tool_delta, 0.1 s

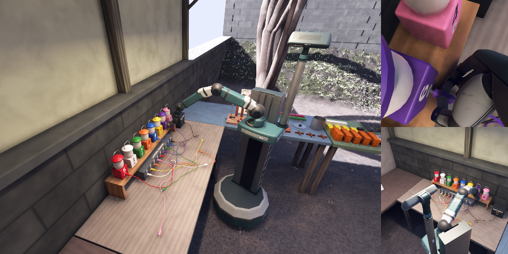R -193 847 1427, -62 67 -40, 24 66 72, 1, tips 17 35 106, 19 57 108, 6 45 63. Base. Camera 1752, 1 51 86, 100 -2 0

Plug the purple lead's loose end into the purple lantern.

R502500501500500500499t501508496i501491495m500500500 B500500500
